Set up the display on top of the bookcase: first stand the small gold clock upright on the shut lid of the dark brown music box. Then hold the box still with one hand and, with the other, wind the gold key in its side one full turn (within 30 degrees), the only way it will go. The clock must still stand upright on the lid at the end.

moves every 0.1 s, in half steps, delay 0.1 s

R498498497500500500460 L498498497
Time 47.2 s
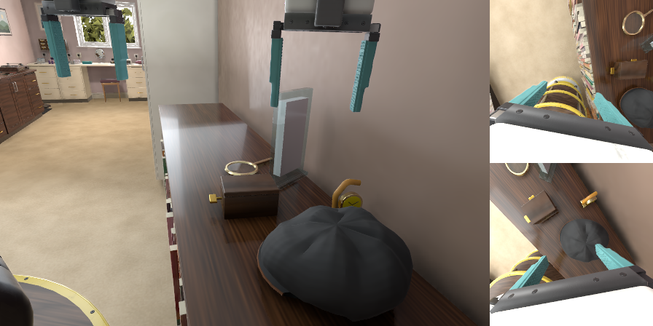C523 R526527356500600500599500486110e470450289 L426522390500600500599500486110e374451319

R500500500502502499460
R505504506500508497460
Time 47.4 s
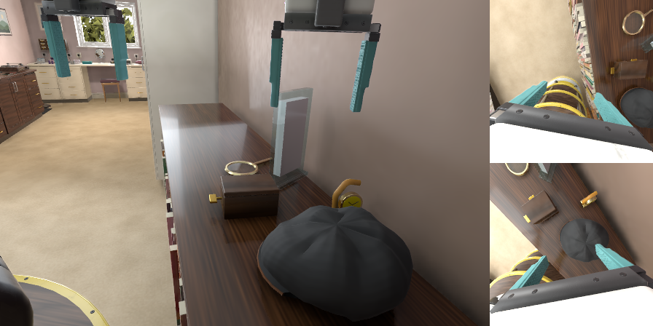C523 R526527356500600500599500485110e470450289 L426522390500600500599500486110e374451319

R511512514501516494500 L497500500
R517520523501524492460
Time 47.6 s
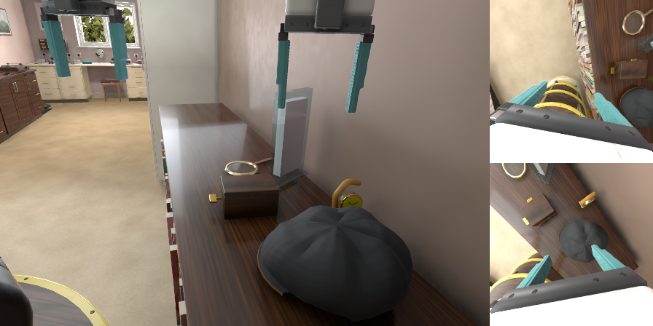C523 R527528358501600500598499481083e470450289 L426522390500600500599500486110e374451319

R522524526503530490476
R524526529504532489500
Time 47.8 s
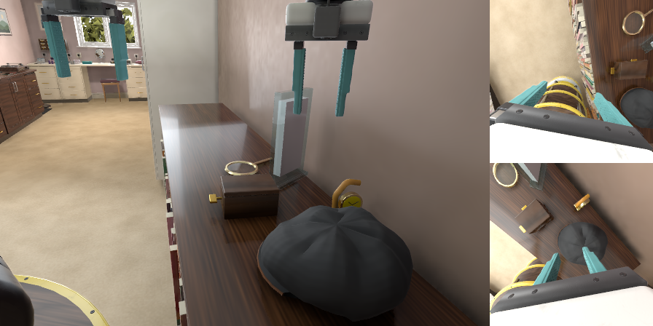C523 R529530361505600500596496471048e471450291 L426522390500600500599500486110e374451319

R526528528506532488500 L498498497
R524526529506534488500
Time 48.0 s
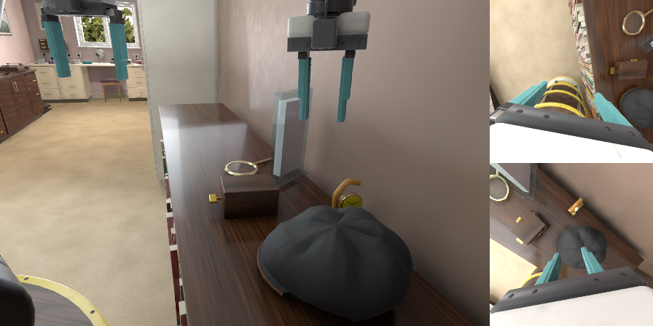C523 R532534364509600501591493459048e473451294 L426522390500600500599500486110e374451319

R524526529506534488500
R527526530506534488500
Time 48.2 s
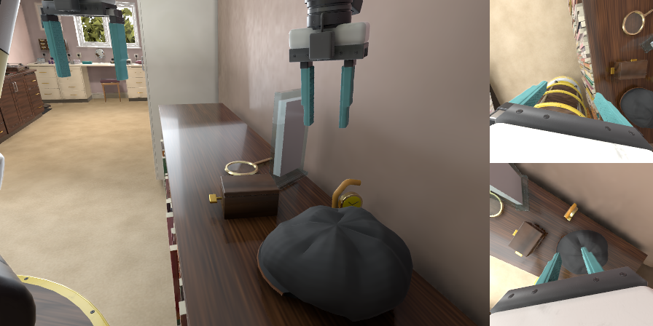C523 R535537368513599502585490448048e474452296 L426522390500600500599500486110e374451319

R527528530507532490500
R524526529509532488500
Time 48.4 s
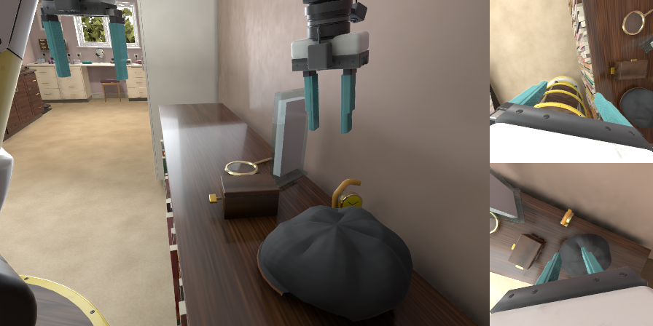C523 R539540371517598502577488437048e475453299 L426522390500600500599500486110e374451319

R524526529509532488500
R524526529509532488500
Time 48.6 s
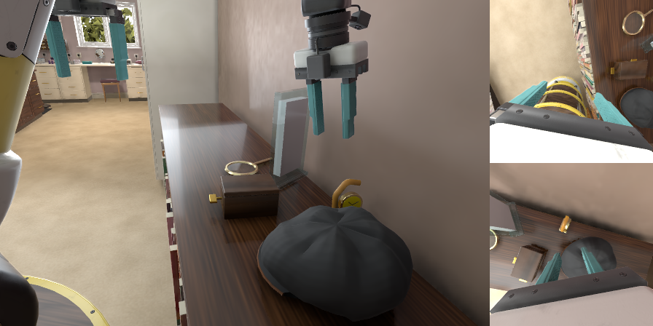C523 R542543375522598503568487427048e476454303 L426522390500600500599500486110e374451319

R524526529512532489500
R524526529512532489500
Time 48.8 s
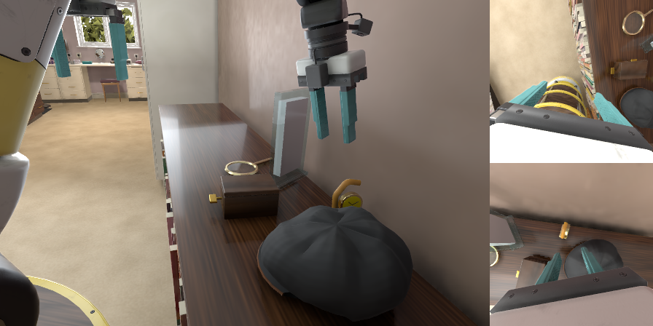C523 R544546377525597503560487421048e477456306 L426522390500600500599500486110e374451319

R524526529512532489500
R524528529513532488500
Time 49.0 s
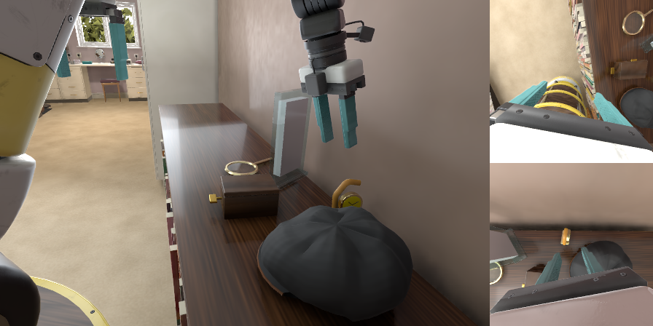C523 R548550382530595504546489412048e478457309 L426522390500600500599500486110e374450319

R523536525514530489500
R523544521514530489500
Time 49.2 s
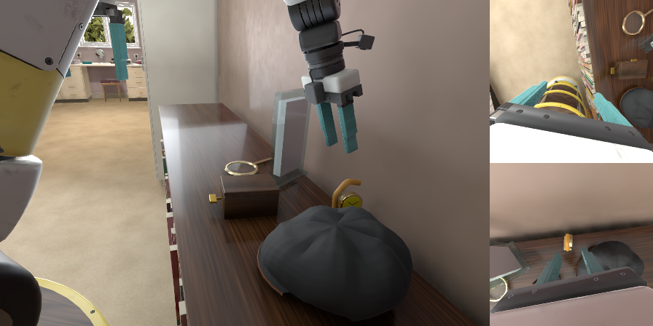C523 R551553385535594504535491407048e479459313 L426522390500600500599500486110e374450319

R521548515513526491500
R514548509510520493500
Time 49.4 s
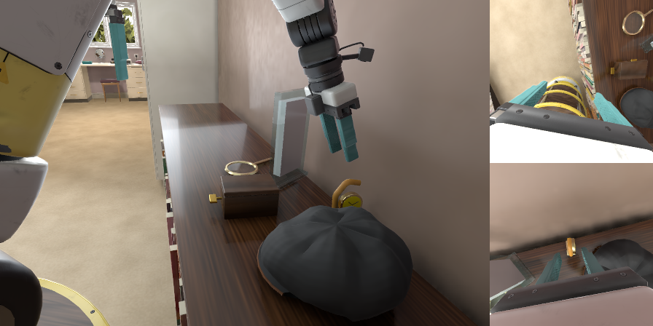C523 R553559387539592505524495403048e479461317 L426522390500600500599500486110e374450319

R508538501506514495500
R503524500505508496500
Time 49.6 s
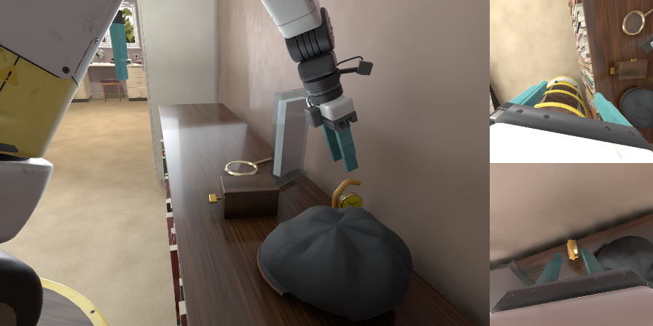C523 R555564388541591505517498401048e479463321 L426522390500600500599500486110e374450319

R500510497503504498500
R499504498502502499500
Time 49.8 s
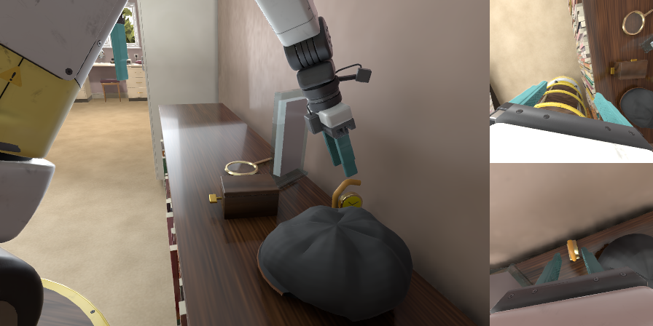C523 R555566388542591505514499401048e479464322 L426522390500600500599500486110e374450319

hold
hold
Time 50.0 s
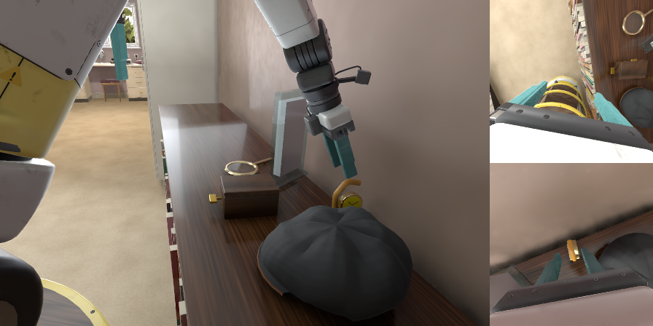C523 R555567388542591505514499401048e479464323 L426522390500600500599500486110e374450319

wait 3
R495496496
hold
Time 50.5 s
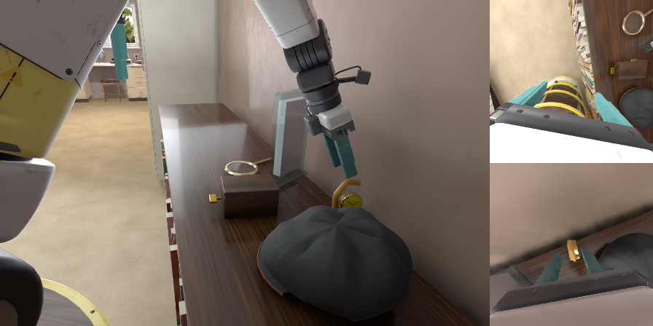C523 R555567388542591505514499401048e479464323 L426522390500600500599500486110e374450319

R498496497
hold
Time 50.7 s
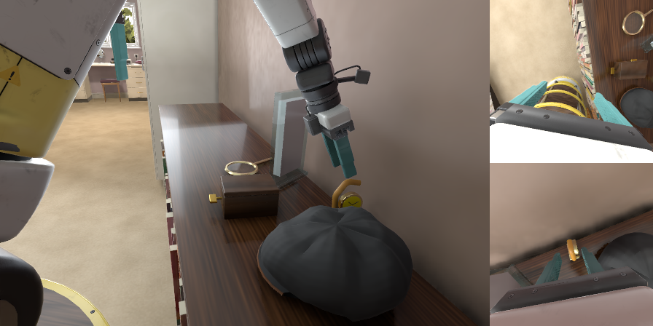C523 R555567388542591505514499401048e479463322 L426522390500600500599500486110e374450319

hold
R502508499500500500491
R510522500
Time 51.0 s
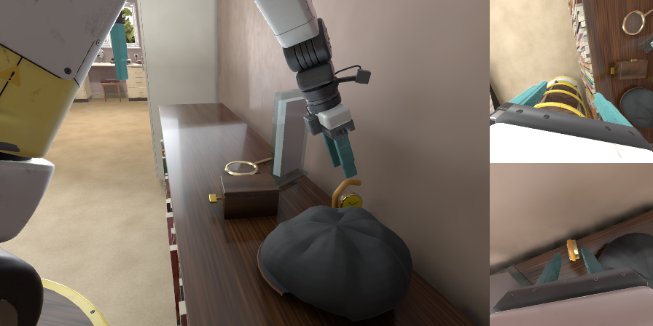C523 R555567388542591505514499401048e479463322 L426522390500600500599500486110e374450319

R516534501
R517538500
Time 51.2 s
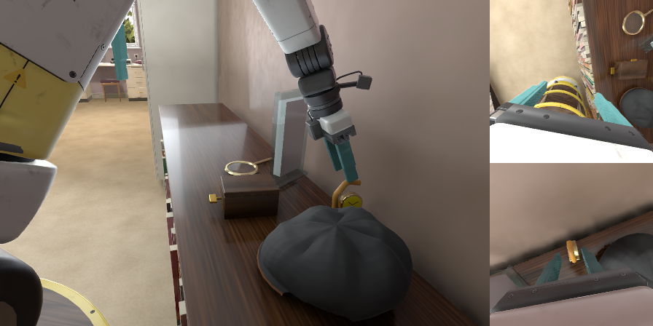C523 R557570388542591505514499401048e480465324 L426522390500600500599500486110e374450319

R513532501
R509520498
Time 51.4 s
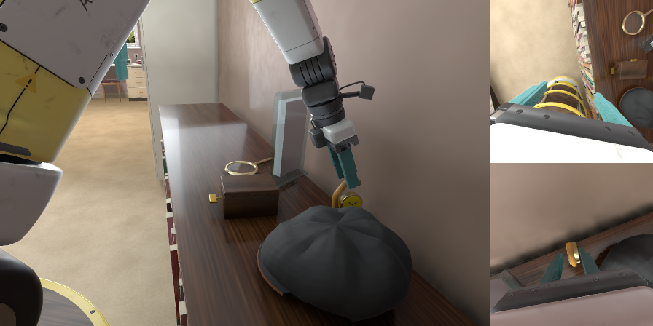C523 R559575389542591505514499401039e482467326 L426522390500600500599500486110e374450319

R503508498
hold
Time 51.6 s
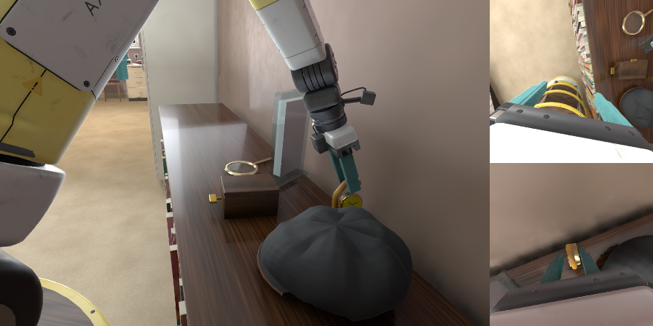C523 R560577389542591505514499401039e483468327 L426522390500600500599500486110e374450319

hold
R496498498500500500461
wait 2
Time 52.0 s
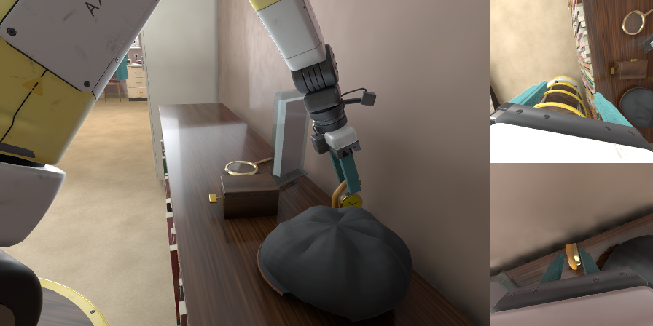C523 R560577389542591505514499401039e483468327 L426522390500600500599500486110e374450319

hold
hold
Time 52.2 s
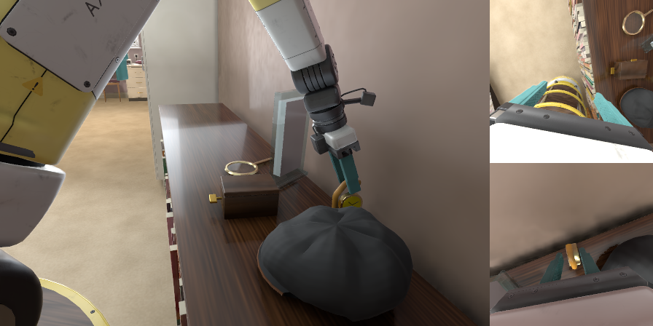C523 R560577389542591505514499401031e483468328 L426522390500600500599500486110e374450319

hold
hold
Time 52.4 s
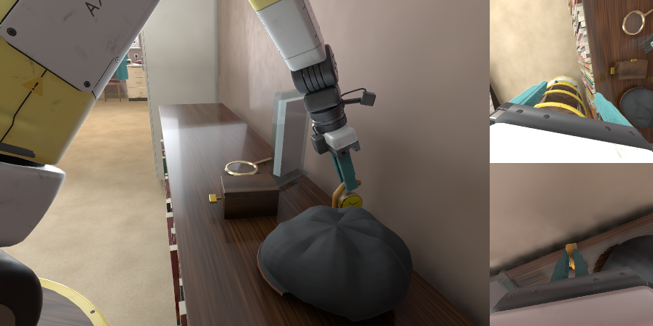C523 R560577389542591505514499401014e483468328 L426522390500600500599500486110e374450319

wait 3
R488484501
R475466503
R457440509502498499500
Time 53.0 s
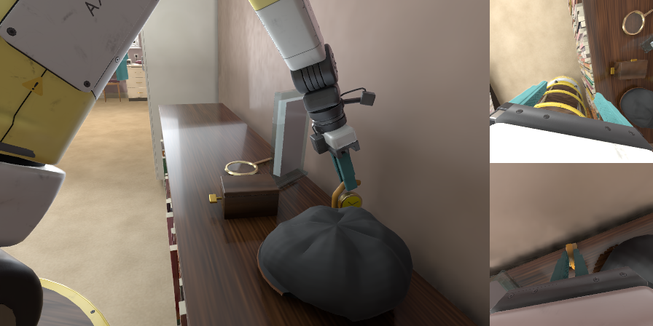C523 R559576389542591505514499401014e482468327 L426522390500600500599500486110e374450319

R441422511
R432414513500498500500
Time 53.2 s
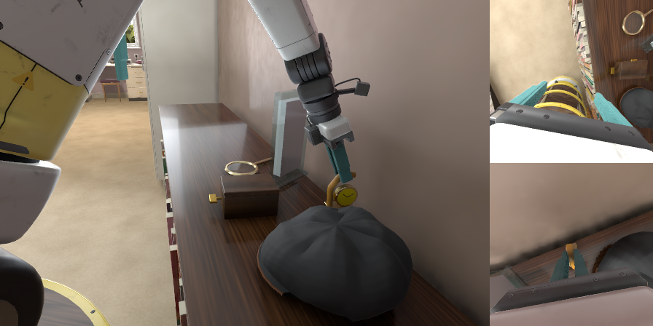C523 R555570390542591506514500401014e479465325 L426522390500600500599500486110e374450319

R427420516
R415440520500498500500
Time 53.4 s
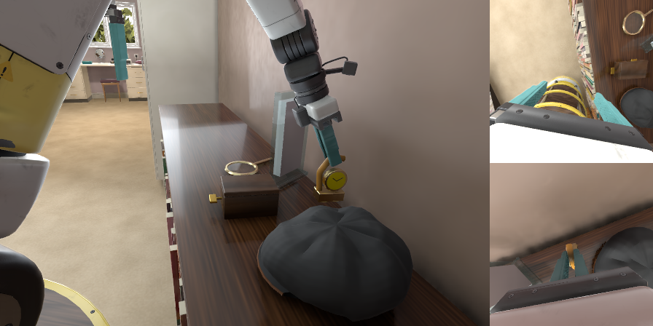C523 R548561391542591506515500401014e475461321 L426522390500600500599500486110e374450319

R402462522
R395480523e471488494
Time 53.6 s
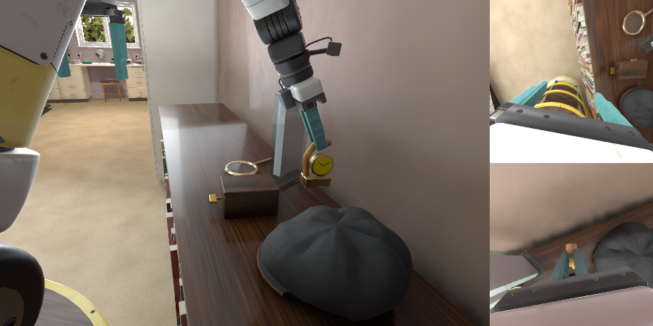C523 R539554394542591506516500401014e471458318 L426522390500600500599500486110e374451319

R395494523500498500500
R405502520
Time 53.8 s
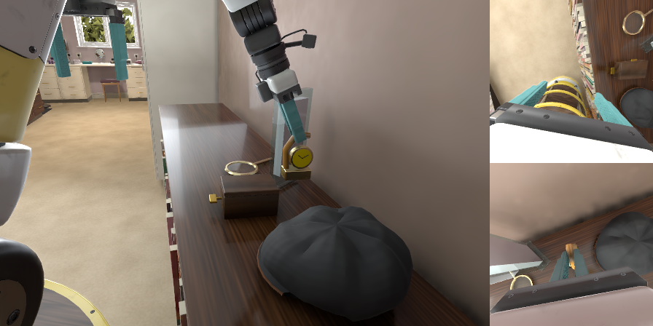C523 R527552397542591506516500401014e467457317 L426522390500600500599500486110e374451319

R419506518
R444514512
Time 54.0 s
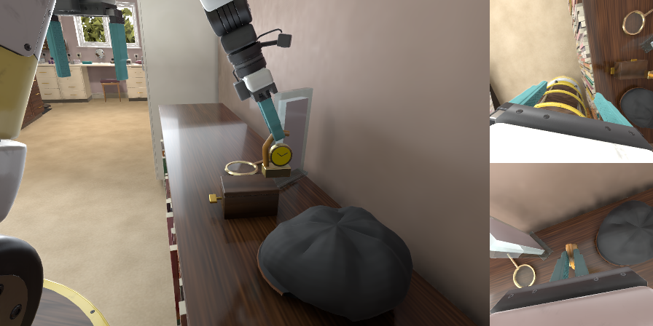C523 R517552399542591507517500401014e464456317 L426522390500600500599500486110e374451319

R468520507
R486522501
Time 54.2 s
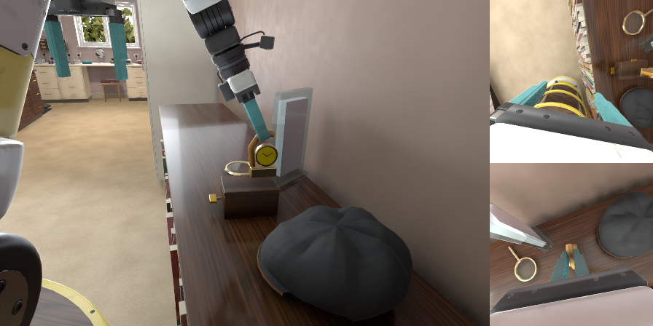C523 R510554401542591507517500401014e462456318 L426522390500600500599500486110e374451319

R493518498500498500500
R498510497
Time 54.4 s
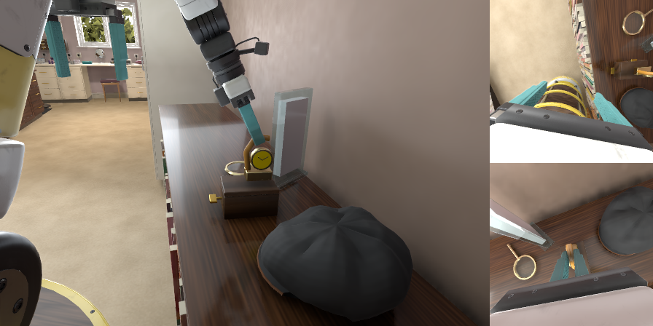C523 R508557401542591507517500401014e462456319 L426522390500600500599500486110e374450319

R499502498
hold
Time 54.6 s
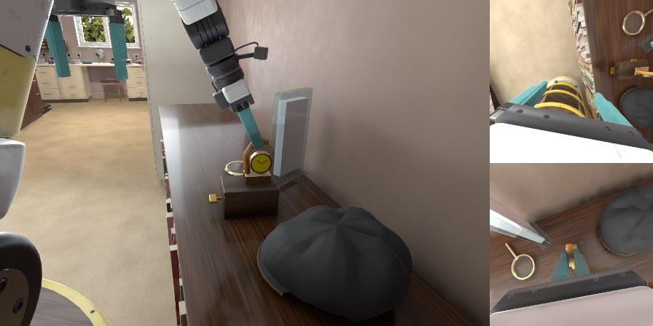C523 R508558401542591507518499402014e462457319 L426522390500600500599500486110e374450319

hold
R499498498500500500526 L502504499502506496460
